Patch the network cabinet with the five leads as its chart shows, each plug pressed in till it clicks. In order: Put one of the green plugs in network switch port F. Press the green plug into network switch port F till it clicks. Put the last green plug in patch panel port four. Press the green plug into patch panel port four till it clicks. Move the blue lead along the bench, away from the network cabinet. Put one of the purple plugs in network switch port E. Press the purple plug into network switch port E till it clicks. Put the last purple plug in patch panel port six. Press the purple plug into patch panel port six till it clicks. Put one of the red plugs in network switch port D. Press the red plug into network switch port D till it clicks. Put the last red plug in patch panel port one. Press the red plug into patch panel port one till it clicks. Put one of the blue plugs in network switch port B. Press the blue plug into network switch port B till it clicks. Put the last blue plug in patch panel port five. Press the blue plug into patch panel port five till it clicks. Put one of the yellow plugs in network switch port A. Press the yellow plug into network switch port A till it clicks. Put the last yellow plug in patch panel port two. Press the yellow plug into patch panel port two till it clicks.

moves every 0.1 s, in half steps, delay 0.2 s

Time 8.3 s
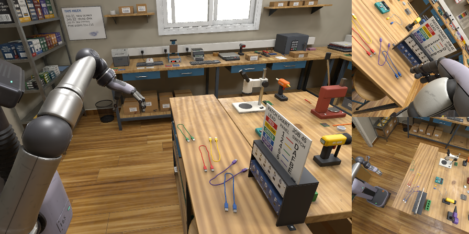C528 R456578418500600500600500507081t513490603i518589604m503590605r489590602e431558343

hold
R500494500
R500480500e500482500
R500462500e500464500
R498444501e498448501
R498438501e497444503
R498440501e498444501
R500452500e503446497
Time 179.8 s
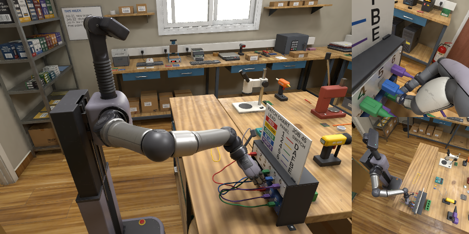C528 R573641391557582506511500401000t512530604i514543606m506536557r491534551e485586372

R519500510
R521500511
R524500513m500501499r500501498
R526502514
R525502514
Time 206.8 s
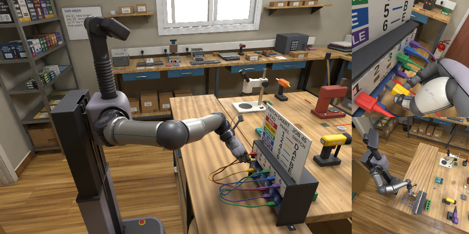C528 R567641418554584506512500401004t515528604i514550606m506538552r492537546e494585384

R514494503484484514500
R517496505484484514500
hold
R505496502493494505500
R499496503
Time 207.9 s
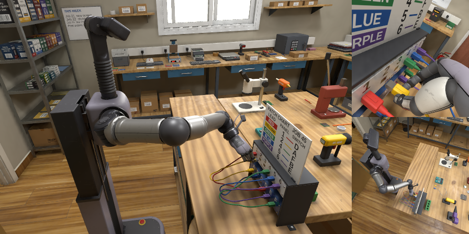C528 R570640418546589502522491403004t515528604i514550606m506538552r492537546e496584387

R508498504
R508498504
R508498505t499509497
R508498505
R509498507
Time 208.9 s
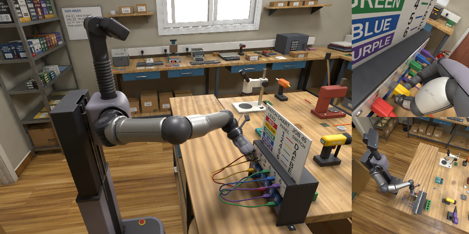C528 R574640419545589502520492402003t513528604i513550605m506538552r492537546e498585390

Rt502518493i504479491
hold
Rt502517494
hold
hold
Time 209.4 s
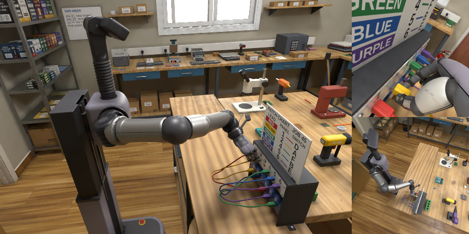C528 R574640419545589502520492402002t514529604i514550606m506538552r492537546e498585390

R498500501t502509497i502489496
R494500500t499500500i500500501
R493500498t500499500i500502500
Rt500497500i500502500
R490500497504504494500t500496500i500503499
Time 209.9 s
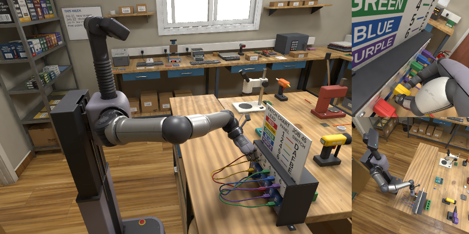C528 R574640419545589502520492402003t514529604i513551606m506538552r492537546e498585390

R487500499507506489500t499495500i499505500m500500502r500499502
R482500498510508486500t499496500i499504500m500498504r500498505
R480500499510508486500i500502500m499499507r500498506
R482500498512510485500m499499503r500498506
R482500498512508485500m500500502r500499504
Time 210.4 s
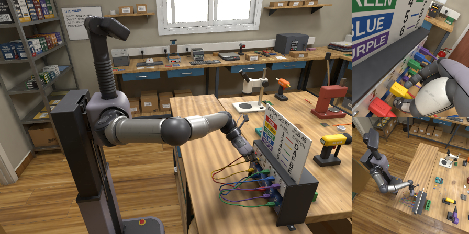C528 R572641418550587504517495402011t513523604i512556606m506538554r492536548e497585388

R487500500507506491500m500500502r500500503
Rm500500502r500500502
Rm500500502
Rm500500502
hold
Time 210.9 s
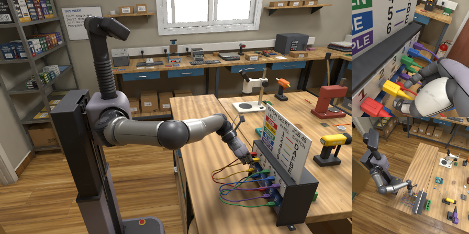C528 R570641418557582507512500401012t513522604i513557606m505536559r492534555e495585384

Rm500500502
hold
R497500503
R495500504
hold
R497500503
hold
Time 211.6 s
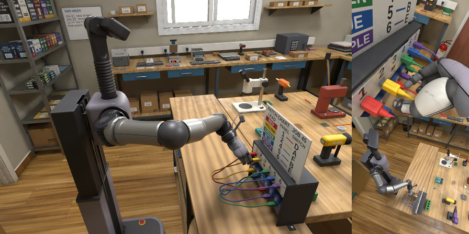C528 R570641418557582507512500401012t513522604i513557606m505536562r492534556e495585385

hold
Rt500504500i500494499
hold
Rt500504500i500494500
Rt499504500i500496500
Rt500503500i501496500
Rt500504500i501495500
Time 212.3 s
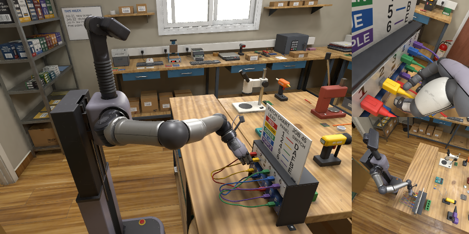C528 R570642418557582507512500401006t513526604i513551605m505536562r492534556e495585385

Rt500504500i500495500
Rt500504500i500495500
Rt500502500i500498500
Rt500504499i501495498r500500499
Rt501510497i502488496m500500498r500500497
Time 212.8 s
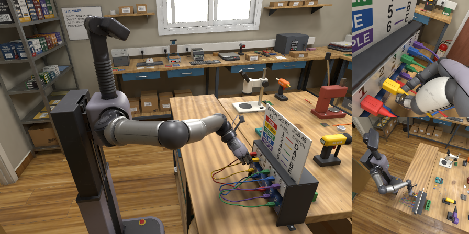C528 R569641418557582507512500401000t513530605i513546606m505536562r492534556e495585385

Rt501511496i502488495m500500497
R500496504i502488496
R504496505t501511496m500500497r500500498
R508496505m500500497r500500498
R511496507t501512496i502487495r500500498
R514498508t502513496i503485494m500500497r500500498
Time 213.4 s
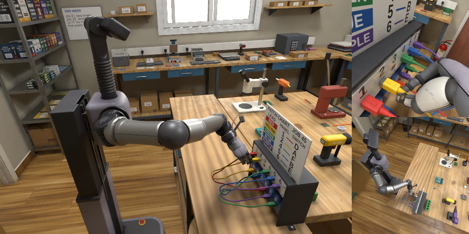C528 R570641418557582507512500401000t513531604i514545606m505536559r492534552e495585385

R516498509t502514495i503483493r500500498
R519500510t503516494i503482492m500500498r500500498
R519500510i503481492m500500498r500501498
R521500511m500501498
R524500513
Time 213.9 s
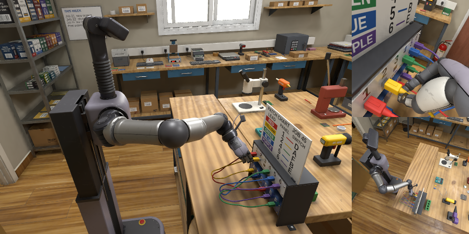C528 R570641419556582506511500401000t511533604i514545606m505537555r492534549e496586386

R526500514
R526500514t503516494i503480491r500501499
R525500514501498497500
hold
hold
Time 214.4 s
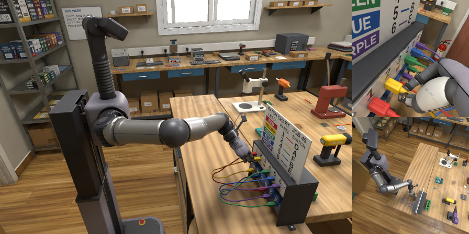C528 R572641419556583506511500401000t511534604i514546606m505537553r492535548e497586388

hold
R509500507t504511496i503482493
R497500503t503498500i501497498m500499504r500499503
R495500504t503484501i500513499m500501506r500498507
R497498503t502479501i499519499m500499508r500499506
R496496500t501480501i499520499m500500506r500499505
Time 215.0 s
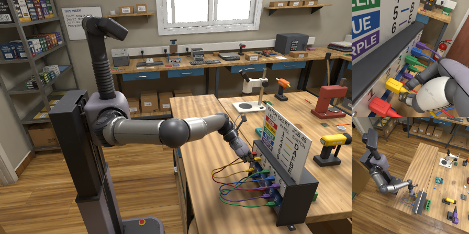C528 R571641419557582506511500401000t511534604i514547606m505537554r492536548e497586388

R493492494t500489500i499516498m500499503r500500503
R486480497t500492500i499504500m500500502
R481466501t500494500
R470450507i500497501
R460440508t500499500e482480479
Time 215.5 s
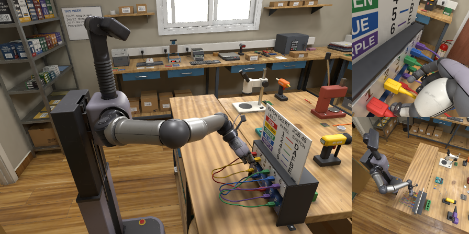C528 R571641419557582507512500401026t513514604i513569604m505536562r492534555e495585386

R442436515t500501500
R424436520t500502500i500499500
R419436523
R421436523
R431442521
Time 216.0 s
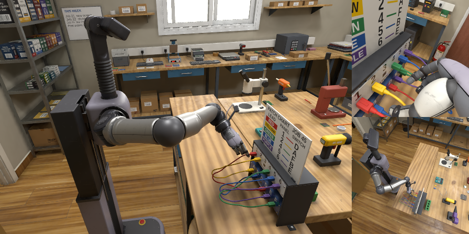C528 R562629421557582507512500401027t513512604i512566605m505537563r492534555e491580381

R439452520e480460499
R456476519e486462507
R470496517e493470511
R483506513
hold
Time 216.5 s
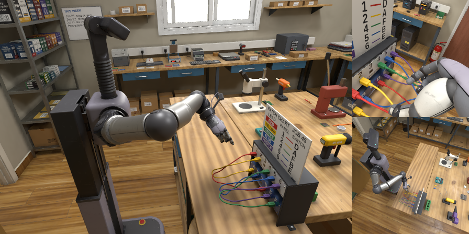C528 R548618425557582507512500401026t513513605i512566605m505537563r492534555e487573380

hold
hold
hold
R496484501t500505500i500495500e492486501
R499472498e484474502
R516480492i500495500e488480502
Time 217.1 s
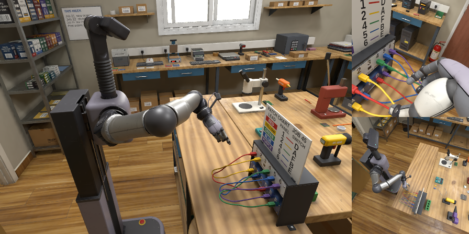C528 R546619426557582507512500401026t513513605i512566605m505537563r492534555e487571381

R538506486500498500500t500504500i500495500
R561536482500500500500t500504500i500495500
R576554480t500504500
R583554478499502498500t500504499i501495499m500500499
R582548478t501513497i502487496m500500497r500500498
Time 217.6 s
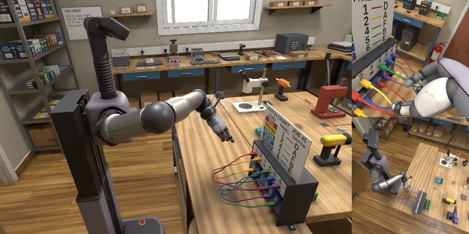C528 R551618424557582507512500401016t513519605i513558605m506537563r492534555e486570381

R571542480t500501500i500501500m499500500r499500500
R556542486i499504501m500500501
R540542492r500500501
R527540498
R513534501
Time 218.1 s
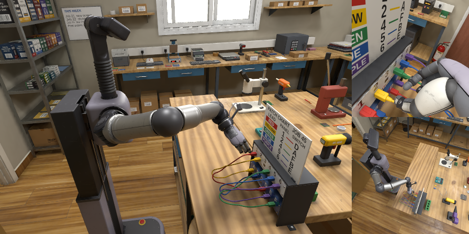C528 R567629419557582506511500401008t513525604i513554605m505537562r491534555e492575385

R505528502
R501524502
R499524503
R497524503
R497522503
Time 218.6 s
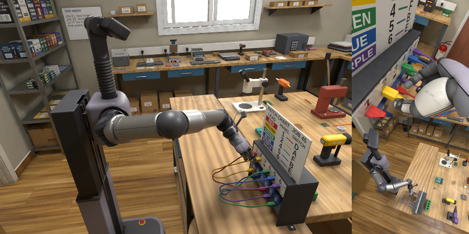C528 R571637418557582506511500401012t513522604i513556605m506537563r492534555e494578387

hold
hold
R498500501
hold
hold
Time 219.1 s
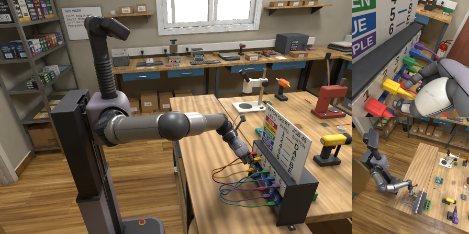C528 R571641418557582507511500401012t513522604i513556605m506537563r492534555e495580388

Rt499506500i500495500
hold
Rt500505500
Rt500505500i500495500
Rt500504500i500495500
Rt500504500i501495500
Rt500505500i501494500
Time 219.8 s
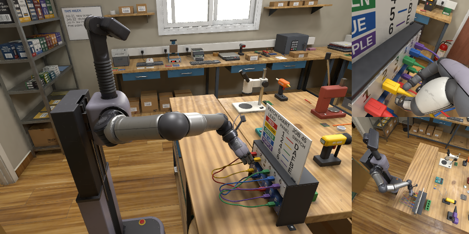C528 R571641418557582507511500401003t512528604i513551605m506537563r492534555e495580388

Rt500503500i501495500
Rt501503499i501496499
Rt501512496i502488495m500500498r500500498
Rt502518494i503482493m500500497
Rt502520493i503483493r500500497
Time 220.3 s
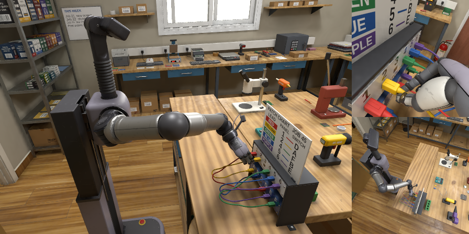C528 R571641418557582507511500401000t512531605i514546606m506537563r492534555e495580388

R500498504i503483493m500500497
R504498505t502520492m500500497r500500498
R509498507i503482492r500500498
R512498508t502520492i503481491m500500497r500500498
R514498510500498500500r500500498
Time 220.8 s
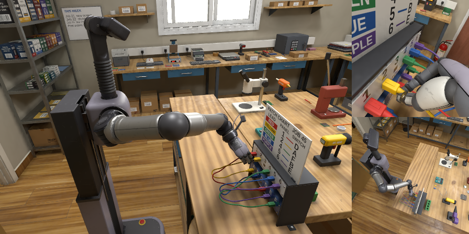C528 R571641418557582506511500401000t512532605i514544606m506537558r492534552e495580388

R518500508i503480491m500500497r500500498
R521500509r500501498
R521500511
R522500513m500501498r500501498
R526500514
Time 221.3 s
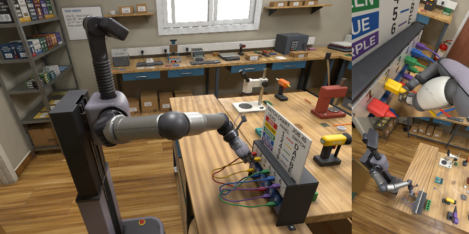C528 R572641419557582506511500401000t510535604i514546606m506537554r492534549e496581390

hold
hold
R526500512
hold
hold
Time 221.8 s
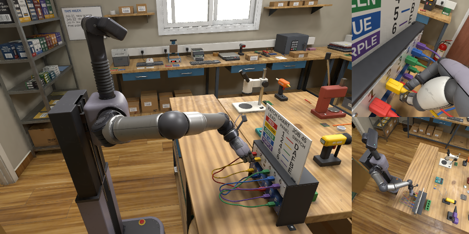C528 R572641419556582506511500401000t509536604i513547606m506538552r492535547e497581391

R511500507t505514494i503481492m500500501r500501500
R497500503t505503498i502492496m500499504r500500503
R496500501t504490501i500505499m500500505r500499504
R497498503t502486501i498510499m500498507r500497506
R496496501t502486501i498511499m500499506r500498506
R494494496t501492500i499510499r500500505
Rt500497500i499506500
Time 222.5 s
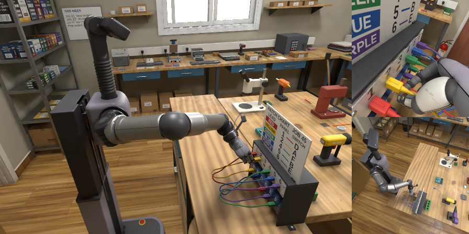C528 R572642419557582507512500401002t512529604i513550605m506537558r492534551e496580389

Ri500501501m500501501
Ri500498501
Rt500501500
hold
hold
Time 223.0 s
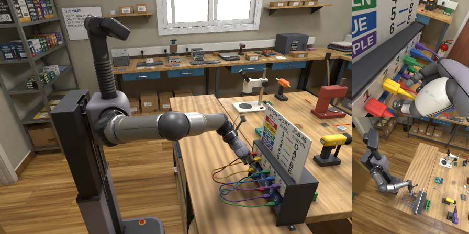C528 R571641418557582507512500401014t512521604i512559606m506537562r492534556e495580388

R490482502t500491500i500508500
R482466504
R470446507500502500500
R457438511e480476482
R438434517500506500500
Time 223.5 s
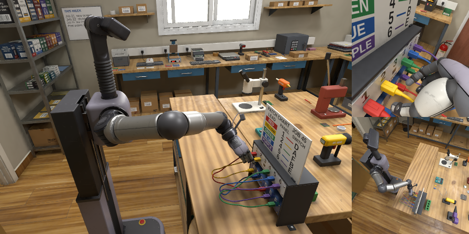C528 R570638419557582507512500401023t512515605i512564606m506537562r492534556e494579387

R424434524500506500500
R417434524
R420436525
R429440522498498501500
R439452518498496501500
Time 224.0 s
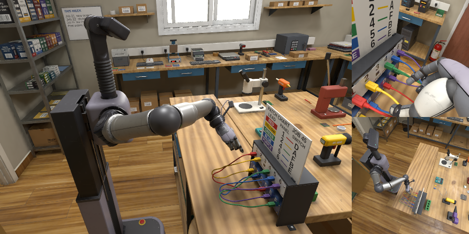C528 R556625422558582505509500400025t512513604i512565606m506537562r492534556e490573384

R457476516
R473500514500496500500
R487510511
hold
hold
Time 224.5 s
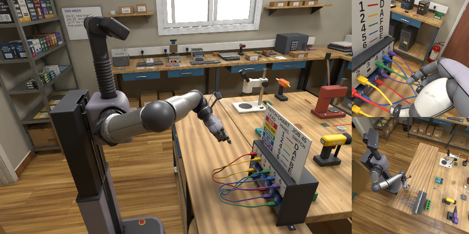C528 R546618426557582506511500401025t512513604i512565606m506537562r492534556e485568382

hold
hold
hold
hold
hold
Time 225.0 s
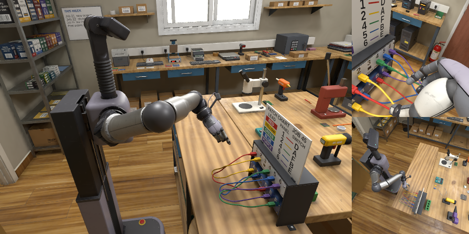C528 R546619426557582507512500401025t512513604i512565606m506537562r492534556e486568382

hold
hold
hold
hold
hold
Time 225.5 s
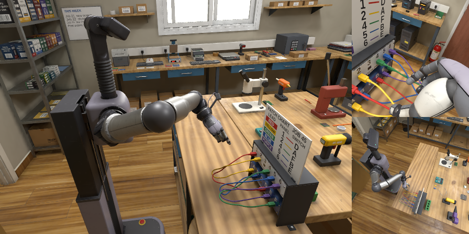C528 R546619426557582507512500401025t512513604i512565606m506537562r492534556e486568382

done
